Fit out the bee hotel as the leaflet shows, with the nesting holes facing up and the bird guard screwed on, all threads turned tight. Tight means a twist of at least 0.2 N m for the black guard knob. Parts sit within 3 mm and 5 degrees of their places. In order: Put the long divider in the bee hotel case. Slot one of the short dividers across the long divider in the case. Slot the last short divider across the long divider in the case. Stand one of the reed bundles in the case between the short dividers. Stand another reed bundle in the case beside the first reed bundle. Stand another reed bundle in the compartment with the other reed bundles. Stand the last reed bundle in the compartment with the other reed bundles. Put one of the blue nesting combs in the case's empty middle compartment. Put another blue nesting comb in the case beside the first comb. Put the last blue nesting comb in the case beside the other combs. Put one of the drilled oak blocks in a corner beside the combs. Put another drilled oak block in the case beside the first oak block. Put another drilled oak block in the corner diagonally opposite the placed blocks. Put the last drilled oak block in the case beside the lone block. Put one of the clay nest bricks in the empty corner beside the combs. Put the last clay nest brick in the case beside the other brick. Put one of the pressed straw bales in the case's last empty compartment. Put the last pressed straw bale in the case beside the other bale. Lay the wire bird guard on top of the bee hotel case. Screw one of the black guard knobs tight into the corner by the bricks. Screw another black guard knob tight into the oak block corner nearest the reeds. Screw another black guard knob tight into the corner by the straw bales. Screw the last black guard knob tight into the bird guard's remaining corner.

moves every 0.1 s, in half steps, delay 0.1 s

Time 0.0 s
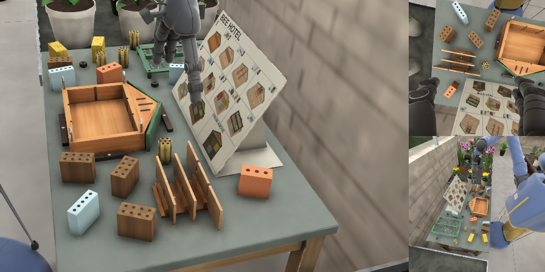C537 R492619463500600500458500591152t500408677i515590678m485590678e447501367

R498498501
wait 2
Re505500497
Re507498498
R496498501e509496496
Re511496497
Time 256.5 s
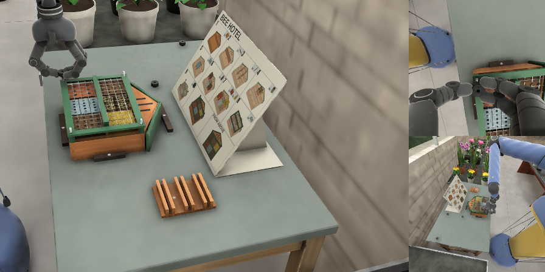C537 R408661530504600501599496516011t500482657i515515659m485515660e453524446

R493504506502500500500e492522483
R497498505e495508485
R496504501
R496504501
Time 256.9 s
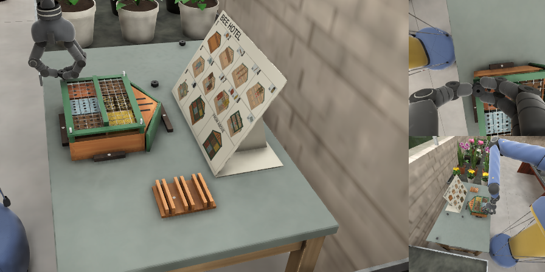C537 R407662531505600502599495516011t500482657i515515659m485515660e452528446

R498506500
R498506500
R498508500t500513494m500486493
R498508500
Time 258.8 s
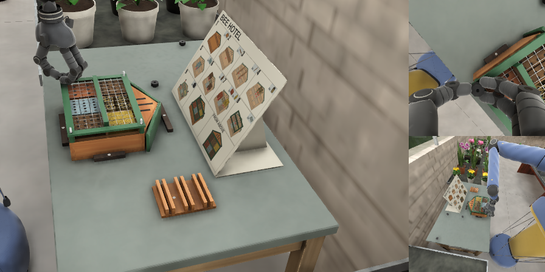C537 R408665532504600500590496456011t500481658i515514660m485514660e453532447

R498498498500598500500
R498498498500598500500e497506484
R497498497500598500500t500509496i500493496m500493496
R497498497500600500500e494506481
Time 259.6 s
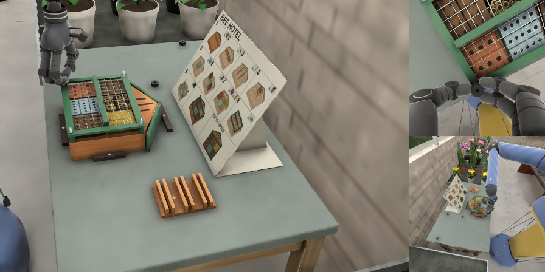C537 R408665532499600498466498406012t500480658i515514659m485514659e452534445

R495498495500602500500
R495498497500602500500
R495498497500600502500e487508468
R493498497500600502500
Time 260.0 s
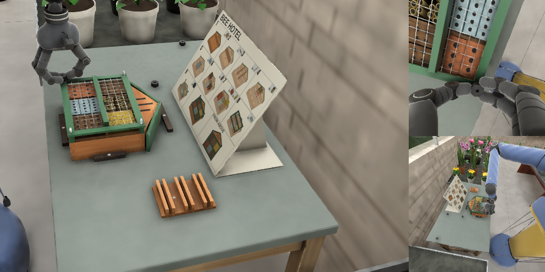C537 R408665531498600500411498455012t500480658i515514659m485514659e450536440

R493498497500600502500e487508470
R493498497500602502500
R493498497500598502500e488508472
R493498497500596502500
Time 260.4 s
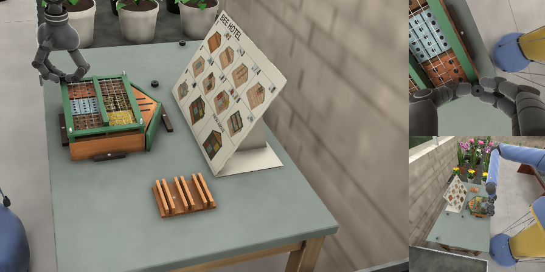C537 R408665531497600503404496527012t500480658i515514659m485515659e448538436

R494498499500596500500
R492498500500596500500e492510481
R492498500502596502500e490504482
R494498499502594502500e490504484
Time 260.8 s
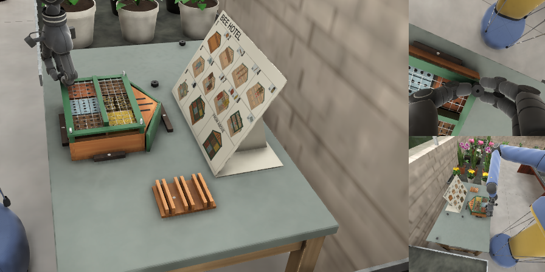C537 R408665531499600505445496584012t500480658i515514659m485515660e447540434

R494498499500592500500
R494498501500592500500
R494498501500594502500e497506495
R494498501500592502500
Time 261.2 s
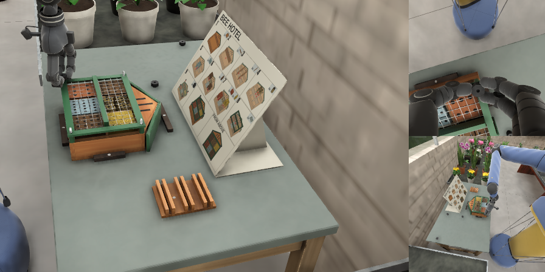C537 R408665531502600505511494599012t500481658i515514659m485515660e447541434

R494498501500592500500
R496498501500590500500e500504502
R496498501500588500500
R496498501500560500500
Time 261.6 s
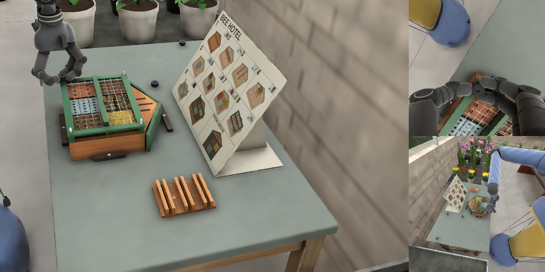C537 R408665531504600504572495570012t500481658i515515659m485515660e447542436

R496498501500526500500
hold
hold
R496496501502494500500m500492497
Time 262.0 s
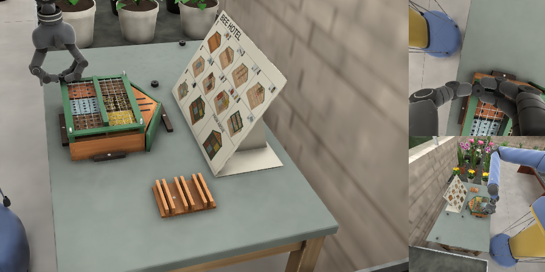C537 R407665531504600503588495547012t500481658i515515659m485515660e448543437

R496496501502488500500t500503499i500497499m500497499
R496496501500474500500t500499500i500501500m500501500
R496496501500454498500t500498500i500502500m500502500
R496498501500432498500t500497500i500502500m500503500e495494485
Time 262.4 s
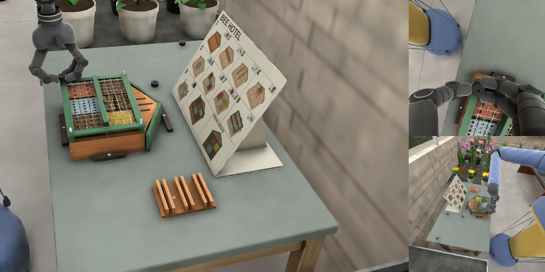C537 R407665531504600504583495556013t500480658i515516660m485516660e447543436

R496498501500418500500t500496500i500503499m500504499
R498496500500412500500t500495500i500507500m500507500e492490483
R496496501500410500500t500497501i500507500m500507500
R496496501500406498500t500499500m500506500
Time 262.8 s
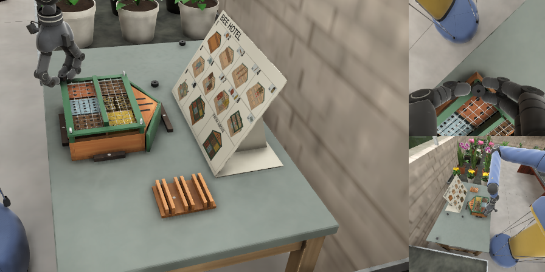C537 R407665531502600505539495592022t500476658i515520660m485521660e447541434

R498498500500408498500i500502500m500501500e496492493
R500498500498406498500
R500496500498406498500i500499500
R498496502500406498500m500499500e499492496
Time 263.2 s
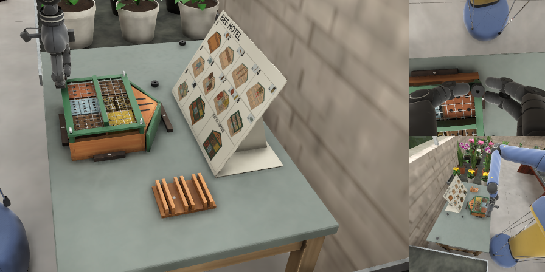C537 R407665531500600505470496595027t500475658i515525660m485525660e447540434

R498498502500404498500
R498498502500404498500t500500501e502490502
R498498500500404498500
R498496500498404498500
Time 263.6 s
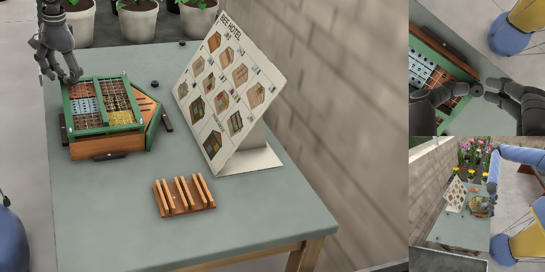C537 R408665531499600504415497553027t500475658i515524660m485524660e448538436

R496496501498404498500e506490509
R498496502500404498500
R498496502500404498500
R497498503500402498500e503494505
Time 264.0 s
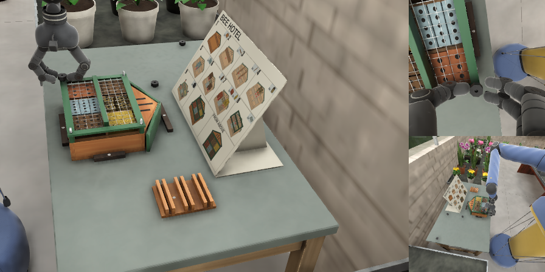C537 R408665531498600501401499483027t500475659i515524660m485524660e449536439

R497498503500402498500
R497498503500404498500e503492505
R496496501502404498500
R496496501502404498500e499490496
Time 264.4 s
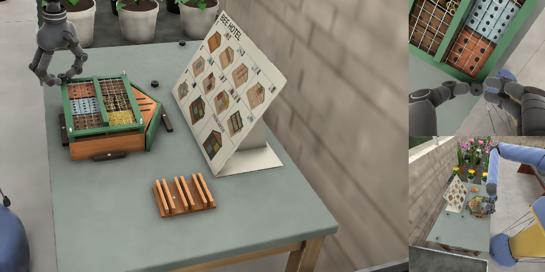C537 R408665531499600500438500422027t500475659i515524660m485524660e451535442

R496498501500404498500
R498498502500404498500
R497496503500404500500e498496492
R496496501500404500500e500488492
